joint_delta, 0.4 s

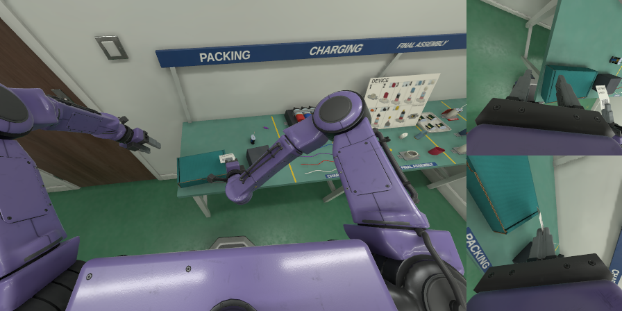R joints 104 5 42 119 -8 93 19, 477 -10 152, 86 12 -50, 49 7 87, 0. L joints 128 19 -9 88 43 -45 155, 563 338 162, 19 -35 -92, 12 -92 37, 50. Torso joints 840. Base. Camera 120 -5 743, 54 -3 -84, -6 -100 0

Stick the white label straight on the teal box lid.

R421352578307587490436501 B500500500
